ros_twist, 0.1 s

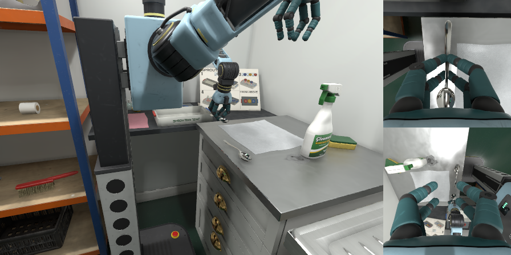R 404 -184 1302, 0 0 -100, -100 -4 0, 33, tips 19 -25 131, 19 25 131, -19 25 131, -19 -25 131. L 346 116 971, 0 26 -96, 100 0 0, 0, tips 19 6 130, 19 -6 130, -19 -5 129, -19 4 129. Base. Camera -34 -646 1254, 29 88 -38, 95 -30 3

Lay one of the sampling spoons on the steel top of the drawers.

right_twist: {linear: {x: 0.004, y: -0.003, z: -0.002}, angular: {x: 0.00, y: 0.00, z: 0.00}}
right_gripper: {position: 0.034}
right_thumb: {thumb_x: 0.000, thumb_y: 0.000, thumb_z: 0.000}
right_index: {index_x: 0.000, index_y: 0.000, index_z: 0.000}
right_middle: {middle_x: 0.000, middle_y: 0.000, middle_z: 0.000}
right_ring: {ring_x: 0.000, ring_y: 0.000, ring_z: 0.000}
left_twist: {linear: {x: 0.205, y: -0.105, z: -0.020}, angular: {x: 0.07, y: 0.01, z: 0.05}}
left_gripper: {position: 0.000}
left_thumb: {thumb_x: 0.000, thumb_y: -0.009, thumb_z: -0.008}
left_index: {index_x: 0.000, index_y: 0.010, index_z: -0.010}
left_middle: {middle_x: 0.000, middle_y: 0.014, middle_z: -0.009}
left_ring: {ring_x: 0.000, ring_y: -0.013, ring_z: -0.009}
cmd_vel: {linear: {x: 0.000, y: 0.000}, angular: {z: 0.00}}
